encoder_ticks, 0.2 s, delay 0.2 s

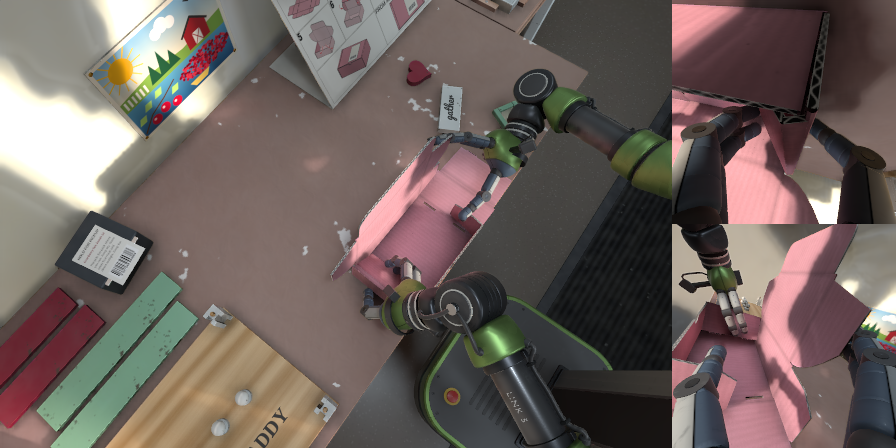R joints 21 6 64 63 -113 -57, 489 -130 110, 42 90 8, 78 -40 48, 126, tips 0 -75 145, 12 74 147, -12 73 147. L joints -28 -12 101 -39 -76 -50, 484 89 38, 51 -26 -82, 15 97 -21, 50, tips 0 34 145, 12 -34 147, -12 -32 147. Torso joints 693. Base. Camera 440 243 826, 22 -23 -95, -79 -61 -3
2291,2114,2774,2768,763,1405,126,0,-75,145,12,74,147,-12,73,147,1727,1914,3200,1607,1183,1478,50,0,34,145,12,-34,147,-12,-32,147,693,0,0,2048

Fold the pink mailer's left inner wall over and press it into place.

2290,2114,2775,2762,771,1397,126,0,-77,144,12,73,147,-12,74,147,1720,1916,3194,1592,1178,1490,46,0,31,145,12,-31,146,-12,-29,146,692,0,0,2048
